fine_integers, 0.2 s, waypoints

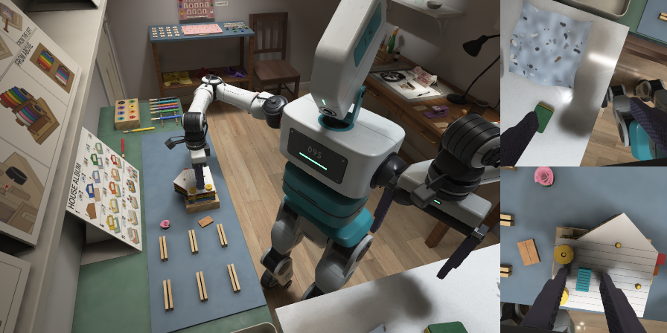R 325 -348 117, 0 1 -100, -46 -89 -1, 46. L 287 334 403, 0 0 -100, 0 -100 0, 128. Base. Camera 767 374 912, -53 -54 -65, -73 68 3
32452,-34755,11747,-30462,7359,-25,4619,28673,33382,40320,31387,63,32,12800,0,0,0

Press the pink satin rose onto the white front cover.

32926,-34657,12792,-30508,7158,-26,4619,28669,33387,40308,31386,63,32,12800,1,1,4
